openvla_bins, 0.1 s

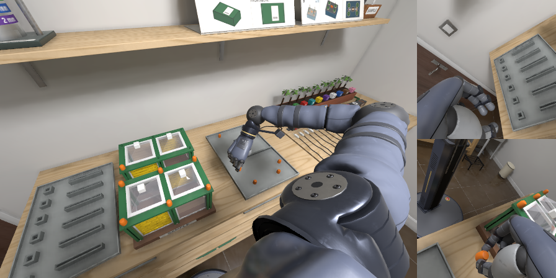R 130 117 644, 0 72 69, -59 56 -59, 4, tips 15 35 124, 16 61 125, 7 45 63, -10 41 57, -22 41 52. L -520 264 220, 0 72 69, 62 54 -56, 18, tips 15 -30 124, 24 -63 125, 6 -64 126, -10 -40 66, -22 -39 59. Base. Head -38 44. Camera 694, 0 -72 -69

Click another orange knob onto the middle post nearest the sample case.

114 118 122 128 128 128 0 128 128 128 128 128 128 128 128 128 128 129 127 127 129 127 128 128 128 128 128 128 48 128 128 128 128 128 128 128 128 128 128 128 128 128 128 128 128 128 128 128 128
